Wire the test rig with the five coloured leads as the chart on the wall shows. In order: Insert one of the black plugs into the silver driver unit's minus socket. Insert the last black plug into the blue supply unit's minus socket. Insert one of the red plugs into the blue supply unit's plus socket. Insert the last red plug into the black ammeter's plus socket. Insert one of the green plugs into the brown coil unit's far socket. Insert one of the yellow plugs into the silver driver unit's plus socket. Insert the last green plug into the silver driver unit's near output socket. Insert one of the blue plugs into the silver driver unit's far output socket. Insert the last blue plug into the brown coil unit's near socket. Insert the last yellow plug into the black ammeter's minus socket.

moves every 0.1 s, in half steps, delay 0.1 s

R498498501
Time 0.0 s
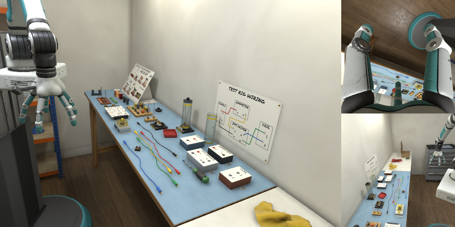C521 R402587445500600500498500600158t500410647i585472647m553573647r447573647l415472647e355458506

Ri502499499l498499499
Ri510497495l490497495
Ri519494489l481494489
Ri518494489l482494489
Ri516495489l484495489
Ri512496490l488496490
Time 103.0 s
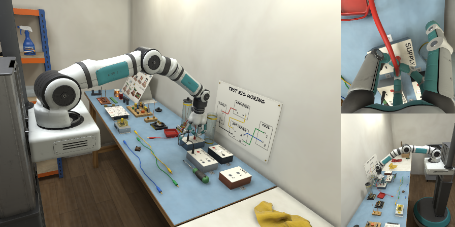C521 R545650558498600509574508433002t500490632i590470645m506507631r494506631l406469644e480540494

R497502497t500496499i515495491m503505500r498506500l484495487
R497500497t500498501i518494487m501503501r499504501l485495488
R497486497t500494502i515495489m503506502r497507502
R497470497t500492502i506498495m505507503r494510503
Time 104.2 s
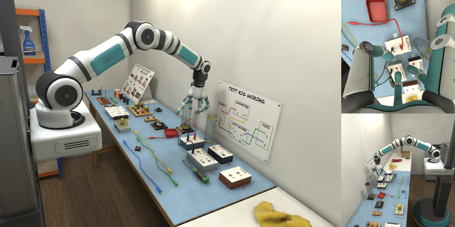C521 R540612559498600509577508436043t500470632i612464630m518524632r483524633l390464632e472516488

R450452505499424493500
R451466507499418493500
R453478506501414492500
R454482504501414492500
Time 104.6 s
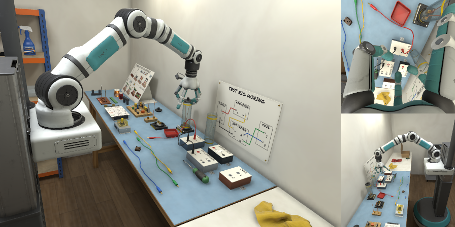C521 R529602561499600508599502490043t500470632i612463630m518524632r482524633l390464632e464505487

R457486505499416493500
R459492503499416493500
R459496503499414493500
R459498503499414493500
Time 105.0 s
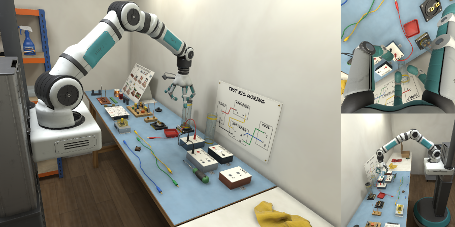C521 R520600562500600507585496553043t500470632i612463630m518524632r482524633l390464632e458500486

R460502505499416493500
R463508502499416493500
R463512502499414493500
R466514503499414493500
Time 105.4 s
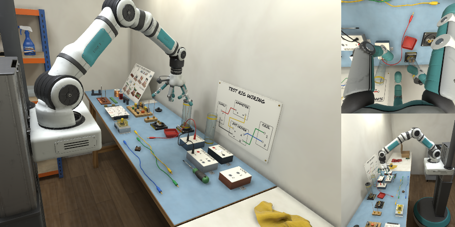C521 R511602564501600507534493594043t500470632i612463630m518524632r482524633l390464632e453497486

R467516501498416491500
R467520501496416493500
R470522502498414494500
R473526502498414494500
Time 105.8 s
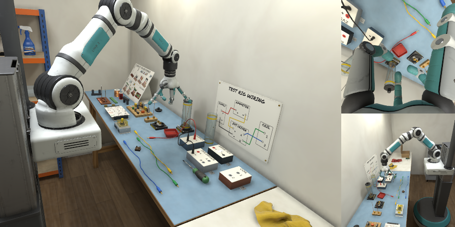C521 R504606565503600506469495595043t500470632i612463630m518524632r482524633l390464632e450495487

R474526501496416493500
R473528499496416493500
R474530501496414493500
R474534501496414493500
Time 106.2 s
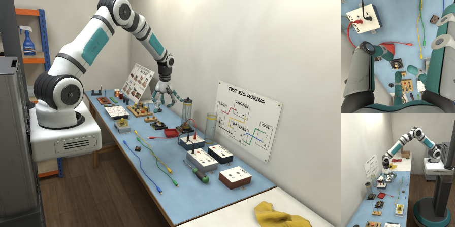C521 R498613565504600506417500556043t500470632i612463630m518524632r482524633l390464632e448496489

R476536502496416493500
R477538504495416494500
R478542505495414494500
R480548507495416494500
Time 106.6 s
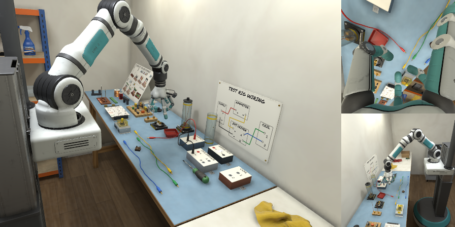C521 R493622567506600505400506494043t500470632i612463630m518524632r482524633l390464632e447498492

R479562509496420495500
R482574515496428495500
R488592520499458496500
R494604524502486499500
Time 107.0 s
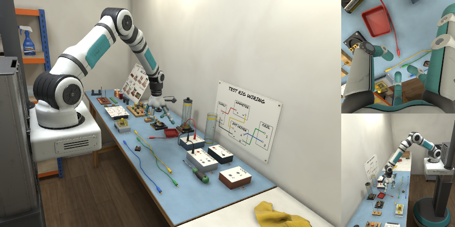C521 R489637570506600505419508441043t500470632i612463630m518524632r482524633l390464632e448505498

R498586520
R499554511
R500524503
hold
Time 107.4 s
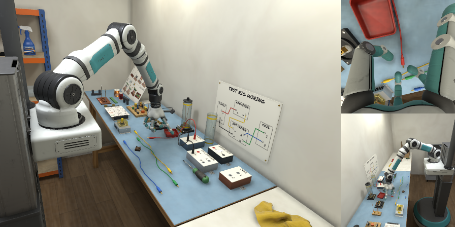C521 R489654574506600505421508439043t500470632i612463630m518524632r482524633l390464632e451518506

hold
hold
R499512498
R497526500500502500500
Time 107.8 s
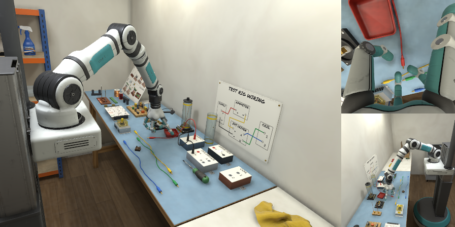C521 R489654574506600506421508439043t500470632i612463630m518524632r482524633l390464632e451519507

R496536498
R496540498502502499500
R497538497
R499528498
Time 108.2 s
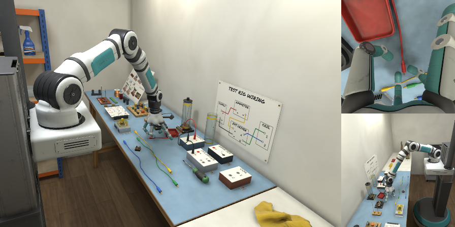C521 R488663574507600506420509441043t500470632i612463630m518524632r482524633l390464632e452525509

R499518498
R500514497
R500506497
R500504497m500501501
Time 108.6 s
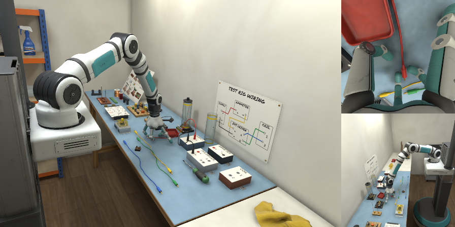C521 R488667574507600506420509441043t500470632i612463630m518524632r482524632l390464632e453528511

Rt500501500i501500499m498499501r502498501l497499497
Rt500503500m497498501r502497501
Rt500504500
Rt500505500m498497501r502497501
Rt500505500m498497501r502497501
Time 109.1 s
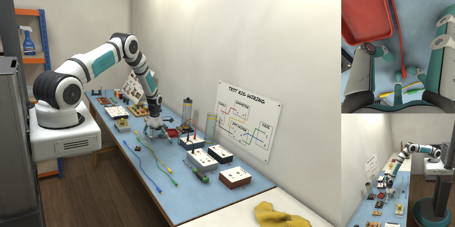C521 R488667574507600505420509441038t500472632i611464631m516522631r484521631l390464632e453529511

Rt500504500r502497501
Rt500504500m498497501r502497501
Rt500504500m498497501r503497501
Rt500504500m501501501
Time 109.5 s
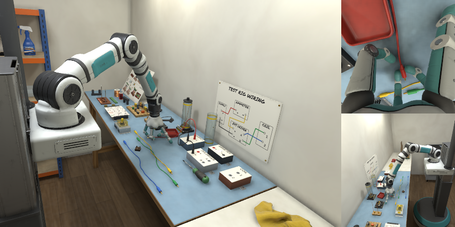C521 R488667574507600506420509441029t500478632i611464631m514519631r486518632l390464631e453529511

Rt500504500r503497501
Rt500504500r503497501
Rt500504500r503497501
Rt500504500r503497501
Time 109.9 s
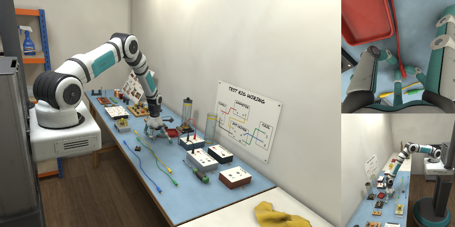C521 R488667575507600506420509441023t500483632i611464631m514518631r489514632l389464631e453529511

Rt500505500r503497501
Rt500505500
Rt500505500r503497500
Rt500505500r503497500
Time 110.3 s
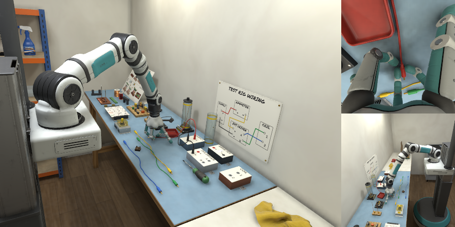C521 R488667575507600506420509441017t500488632i611464631m514518631r491511632l389464631e453529511

Rt500505500r503497500
Rt500505500r504497500
Rr504498501
Rm500502502r504498501
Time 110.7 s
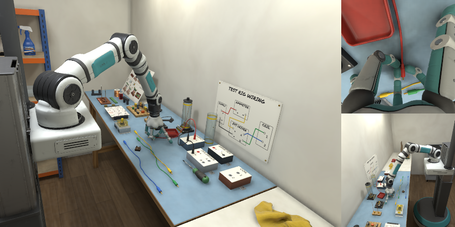C521 R488667575507600506420509441010t500494632i611464631m514518631r492508632l389464631e453529511

Rr504497502
Rr505496502
Rt500502498m499500500r502499498l498499498
Rt500506494i499500501m496497497r504498495l501500501
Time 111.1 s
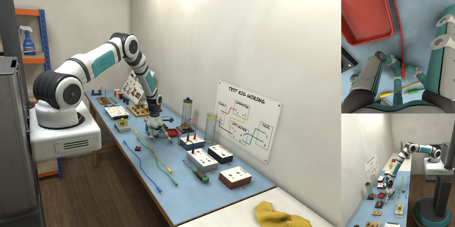C521 R488667575507600506420509441009t500494634i611464631m515519632r494505634l389464631e453528511

Rt500510491i496501503m494494495r505495492l504501503
R500500497i493502506r506495493l507502506
R500492497i493502506l507502505
R500484497i494502505l506502505
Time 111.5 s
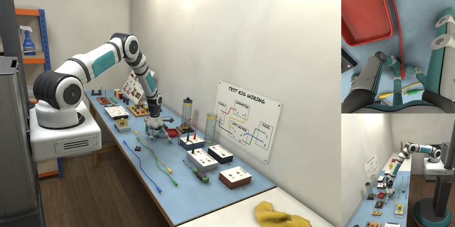C521 R488668575507600506420509441006t500497631i607465634m513517630r494505631l393465634e453529511

R497478497i495502504l506502504
R497474497l506502504
R499468498i498501502l504501503
R500472497l505502503
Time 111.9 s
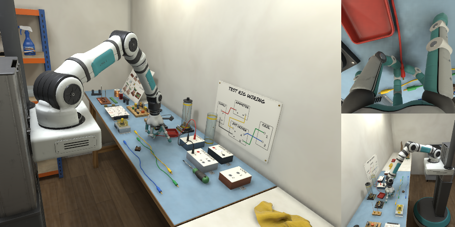C521 R488664574507600506420509441006t500497631i601467639m513517630r494505631l400467640e452526510

R500486497
Ri499500500l501500500
Ri499500501l501500501
Ri498501501l503501501
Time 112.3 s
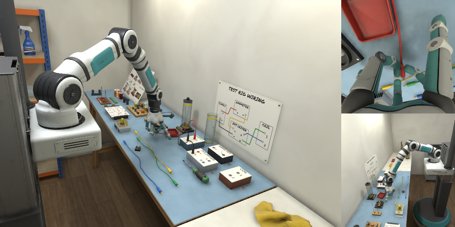C521 R488660575507600506420509441006t500497631i600468640m513517630r494505631l405469643e452523509

R499486496t500511490i497501502m494493495r508492492l502501501
R498464491499502498500t500512489i498501501r509491491l499500499
R498436488497504497500i498501501m493492495l501501500
R497412484496508493500i498501501l502501501
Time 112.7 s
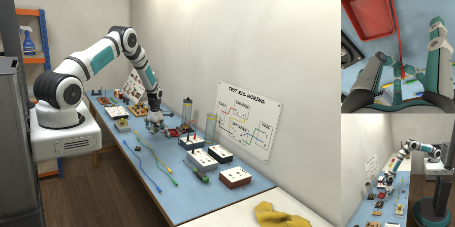C521 R488657574507600505420509441005t500497631i597469642m513516630r494505631l406470643e451521508

R497398481494512490500i497501501m493493494
R497394481493514488500t500512489i497501501l504501502
R501400473491516486500i497501502
R511406460493518485500i496501502
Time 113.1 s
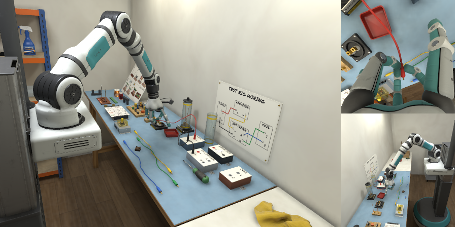C521 R488636571515599501416513447005t500497631i593470643m513516630r494505631l408470644e445506501

R521420444492518484500t500512488i496501502m493493494r510490490
R532438426492520481500i498500501
R540460417493520480500i498500500
R545476410493520480500i499500500
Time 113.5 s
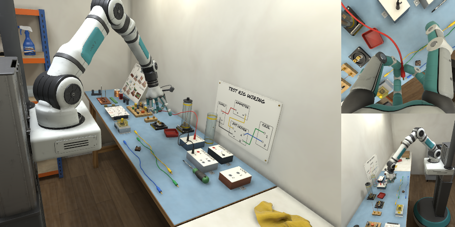C521 R493619559527596493411522459005t500498631i590471645m513516630r493505631l411471645e441495491

R549486409493522480500
R553490411494522477500
R557492416495520475500
R565494422497520474500
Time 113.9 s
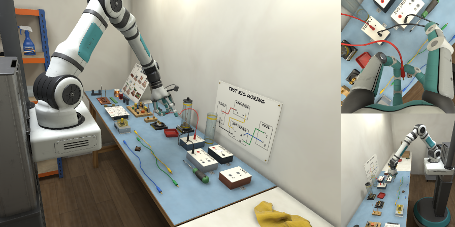C521 R504615539540590483410535472005t500498631i589471645m513516630r493505631l411471645e442490484

R574498430497520474500
R581502438497520474500
R586504444498520473500
R588506450500518472500
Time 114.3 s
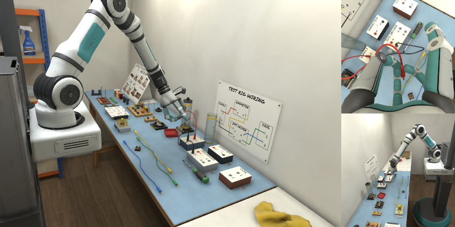C521 R521614523553581474415551485005t500498631i589471645m513516630r493505631l411471645e447490482

R592510457501516473500
R595514467499514474500
R597520485499514474500
R596528506502514475500
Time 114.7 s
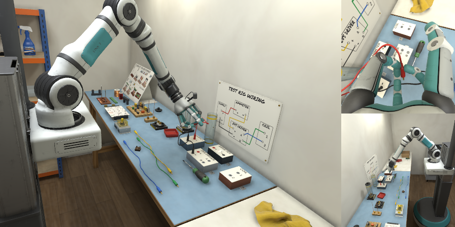C521 R542616514564569466426567495005t500498631i589471645m513516630r493505631l411471645e456497484

R593534524504512476500
R587538539502508477500
R580546546500508479500
R571556545502508480500
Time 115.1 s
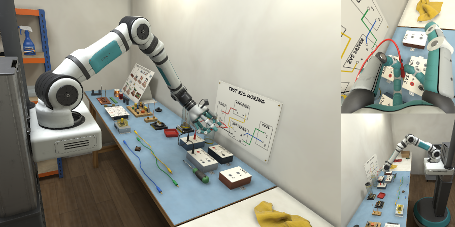C521 R563623518572558461438579503005t500498631i589471645m513516630r493505631l411471645e468514491

R557568533501504486500
R536574522501502492500
R517566512502500496500
R505548506
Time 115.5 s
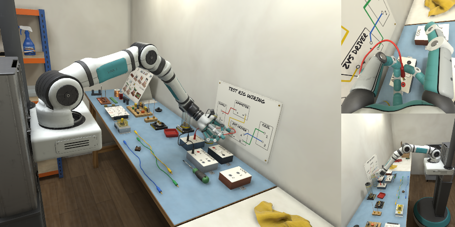C521 R576637526575550457447585506005t500498631i589471645m513516630r493505631l411471645e475538498

R500526500502498499500
R499510498
hold
hold
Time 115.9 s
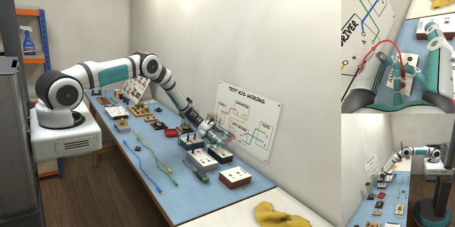C521 R577644527576550458448585506005t500498631i589471645m513516630r493505631l411471645e476545499

R492508506506502498500
R487516516509504495500
R490518513507504496500
R499514506
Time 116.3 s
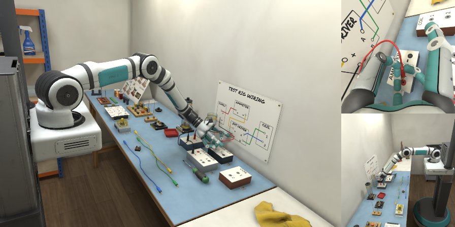C521 R575646529576550459450586510005t500498631i589471645m513516630r493505631l411471645e475547500

R503510500
R502506499
R496500501501494510500
R490494506500488518500
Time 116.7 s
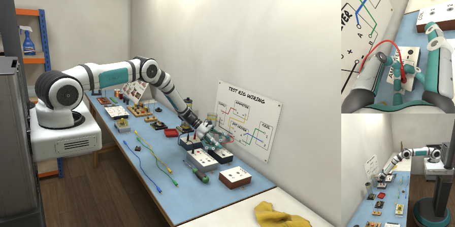C521 R576649530576550458450586512004t500497632i589471645m514515630r494505631l411471645e475550501

R489494509501488523500
R494498508502490527500
R495500507503490531500
R494502508504490533500
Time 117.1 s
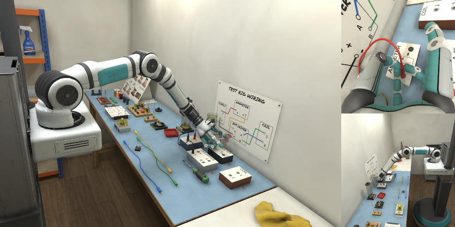C521 R574649532570562465436576507004t500497631i589471645m514514630r494505631l411471645e476543499

R495500507506492532500
R497500505506494529500
R497500503504496517500
hold
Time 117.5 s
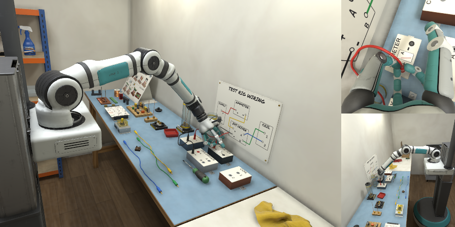C521 R573649534555578471419559505005t500497631i589471645m515514630r494505631l411471645e478540496

R497502497501500502500
hold
hold
hold
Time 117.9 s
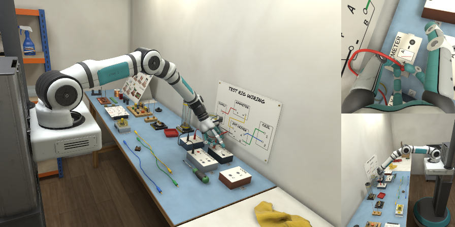C521 R573649534553580472418557505005t500497631i589471645m515514630r494505631l411471645e478540495

hold
R497502500495498509500t500515486i501500500m489493492r511488488l499500499
R497504503491498518500t500520478m486488486r514484481
R495504504494500515500t500521477m485487486r515483480
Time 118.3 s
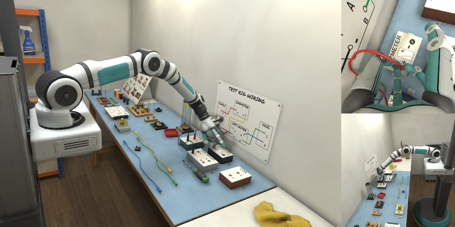C521 R573650535550582471415553503004t500498631i589471645m515513630r494505631l411471645e478541495

R496502501499500508500t500521476
R497502497l501500500
R498504494i499500500
R498506494
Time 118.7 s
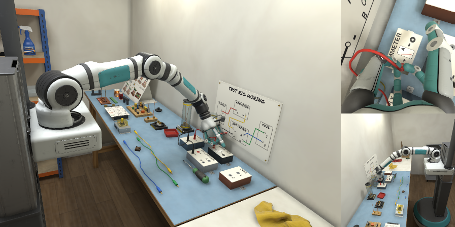C521 R573650536545584470412548502003t500498631i590471645m515511629r494505631l411471645e479545496

R498508494
R498510494
R499508496
hold
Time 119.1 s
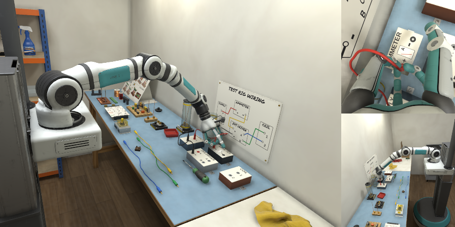C521 R573651536545584470412548502003t500498631i589471645m515511629r494505631l412471645e479545496

hold
hold
R498502494
R496500493
R495500491
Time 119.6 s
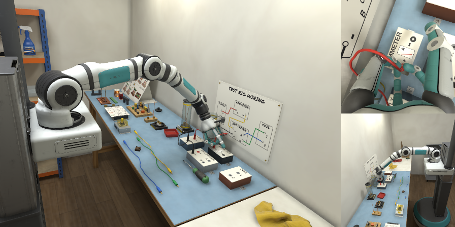C521 R573651536545584470412548502003t500498631i589471645m515511629r494505631l412471645e479546496

R494500490
R495502491
R496506493
R498508494
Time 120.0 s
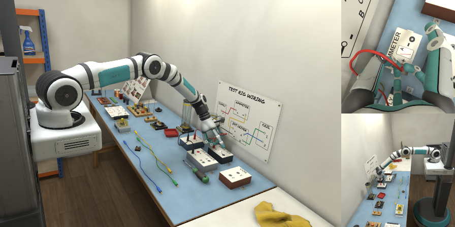C521 R572651535546584470412548502003t500498631i589471645m515511629r494505631l412471645e479545495

R498510494
R496510493
hold
R496510493
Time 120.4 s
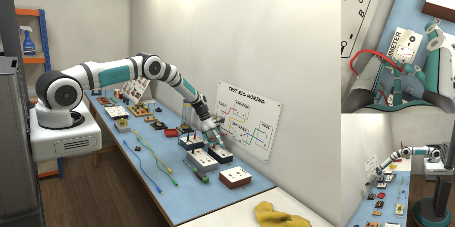C521 R572651535546584470412548502003t500498631i589471645m515511629r494505631l412471645e479545496

hold
R496508493500500503500t500520478m486491489r515484481
R496504493507500512500t500518481m488493491r513485484
R498500494514500523500t500516484m489494493r512486486
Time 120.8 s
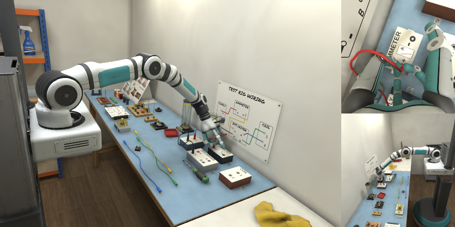C521 R572652536544585471411546502003t500498631i589471645m515510628r494505631l412471645e479545495

R499500493515498527500t500515485m489495494r512487488
R499500493517498527500t500514486m490496494r511488488
R498502494517500527500m490496494
R498502494517500527500t500514487r511489489
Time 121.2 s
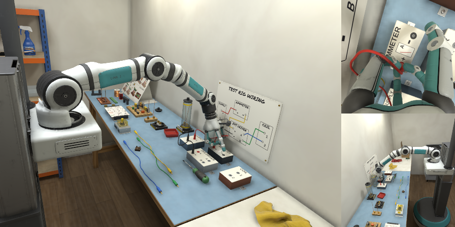C521 R572652535527595483404528506003t500498631i589471645m515510629r493505631l412471645e483545491

R497502497517498527500t500513487m490497495
R497504497516498526500
R496502495511498517500
R496502495t500513488r511490490
